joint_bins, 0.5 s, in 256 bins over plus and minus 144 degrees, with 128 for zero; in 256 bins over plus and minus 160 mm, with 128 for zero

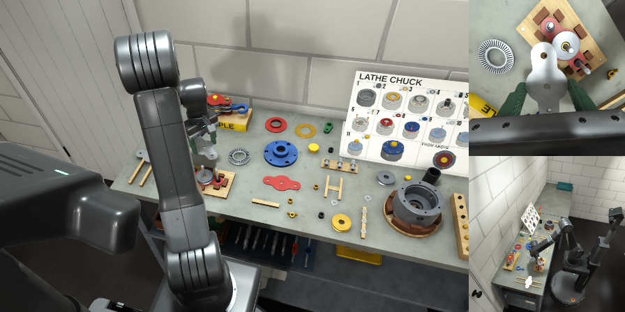R joints -27 34 94 0 51 -26, 494 148 118, 0 0 -100, -79 61 0, 65. Torso joints 502. Base. Camera -203 -214 921, 63 23 -75, 28 -96 -7

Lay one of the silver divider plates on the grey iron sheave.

126 124 137 128 123 101 130 128 128 128 128
